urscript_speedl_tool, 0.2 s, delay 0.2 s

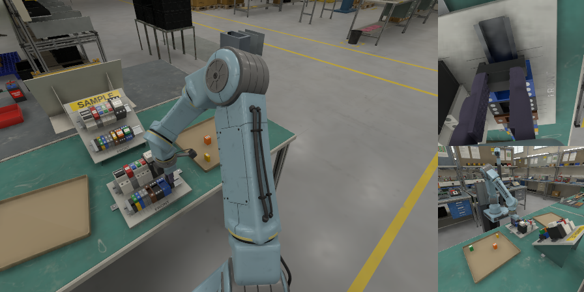R -173 589 495, 0 100 0, 64 0 -77, 21. Base. Camera 654, 0 66 75, 100 0 0

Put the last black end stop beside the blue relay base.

speedl(in_tool([-0.002, -0.001, 0.006, 0.00, 0.00, 0.00]), a=5)
rq_move(216)
set_base([0.000, 0.000, 0.00])
